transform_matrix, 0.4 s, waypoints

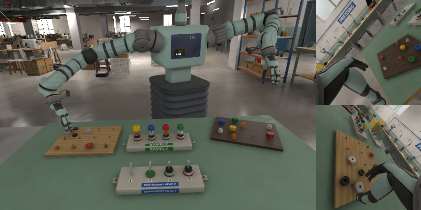R 202 -679 48, 0 -1 -100, 94 34 0, 47, tips 13 9 105, 20 69 106, 5 69 105. L 426 259 206, 0 0 -100, -94 34 0, 81, tips 13 10 103, 18 -89 104, 3 -90 105. Base. Camera 1086 -541 457, -87 31 -37, 35 94 -3
right matrix: -0.343 0.939 0.000 0.202 0.939 0.343 -0.006 -0.679 -0.005 -0.002 -1.000 0.048; gripper: 0.047; thumb: 0.013 0.009 0.105; index: 0.020 0.069 0.106; middle: 0.005 0.069 0.105
left matrix: -0.340 -0.941 0.002 0.426 -0.941 0.340 0.000 0.259 -0.001 -0.002 -1.000 0.206; gripper: 0.081; thumb: 0.013 0.010 0.103; index: 0.018 -0.089 0.104; middle: 0.003 -0.090 0.105
base: 0.000 0.000 0.000

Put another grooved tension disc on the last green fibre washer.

right matrix: -0.342 0.940 -0.001 0.202 0.940 0.342 -0.006 -0.678 -0.006 -0.003 -1.000 0.043; gripper: 0.042; thumb: 0.013 0.013 0.105; index: 0.020 0.066 0.106; middle: 0.005 0.066 0.105
